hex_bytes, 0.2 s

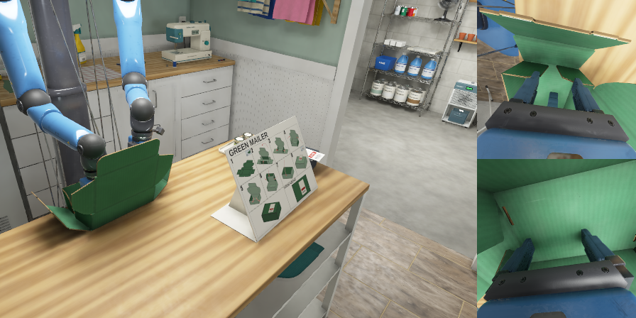R -387 695 872, 5 100 -5, 65 0 76, 93. L -291 623 1000, -4 99 -10, 75 -4 -66, 65. Base. Camera 711, 4 48 88, 100 -8 0

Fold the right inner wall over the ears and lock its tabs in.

7E580B7418027FA8136EA7EF81182C75B8067F44D7800800800
